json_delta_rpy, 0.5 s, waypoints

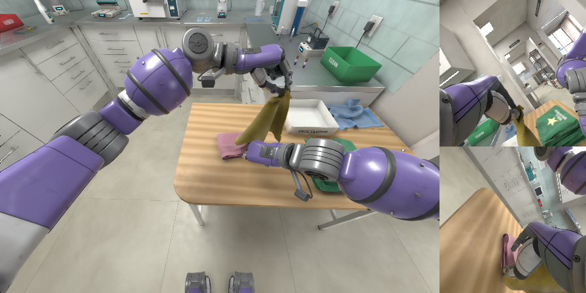R 438 -122 887, 47 -10 -88, 32 95 7, 21, tips 15 22 124, 15 72 125, 7 43 74, -10 40 66. L 509 -160 1107, -3 -67 -74, 2 74 -67, 0, tips 17 -41 123, 16 -57 125, 6 -45 63, -11 -43 56. Base. Head 0 52. Camera 161 0 1309, 62 0 -78, 0 -100 0

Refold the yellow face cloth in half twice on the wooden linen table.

{"right": {"position": {"x": -16.5, "y": -77.6, "z": 17.9}, "rotation": {"roll": 16.9, "pitch": 14.9, "yaw": -20.8}, "grip": 0.23, "thumb": {"thumb_x": 0.0, "thumb_y": -1.0, "thumb_z": 0.0}, "index": {"index_x": 0.0, "index_y": 1.0, "index_z": 0.0}, "middle": {"middle_x": -0.8, "middle_y": 0.0, "middle_z": -0.5}, "ring": {"ring_x": 0.0, "ring_y": 0.0, "ring_z": 0.1}}, "left": {"position": {"x": -0.1, "y": 0.0, "z": 0.1}, "thumb": {"thumb_x": -0.1, "thumb_y": -14.8, "thumb_z": -5.9}, "index": {"index_x": 2.8, "index_y": 18.3, "index_z": -7.5}, "middle": {"middle_x": 0.0, "middle_y": 0.7, "middle_z": 0.1}, "ring": {"ring_x": 0.0, "ring_y": 0.0, "ring_z": -0.1}}, "base": {"forward": 0.0, "left": -0.1, "turn_left": 0.0}}
